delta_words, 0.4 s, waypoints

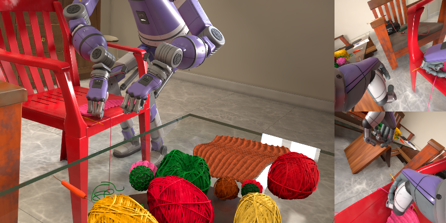R -203 421 1166, 1 100 -1, -3 -1 -100, 0, tips 17 40 106, 19 52 107, 6 43 74, -10 40 66. L -85 363 1074, -17 98 12, 56 0 83, 9, tips 17 -30 106, 18 -64 108, 6 -43 74, -10 -40 66. Camera 836, 2 31 95, 100 -8 0

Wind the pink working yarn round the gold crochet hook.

R left 2 up 1 away 1 tipaway 0t501504499i501497500m500500495r500500495 L right 0 open 1t501500500i500500500m500500500r500500500
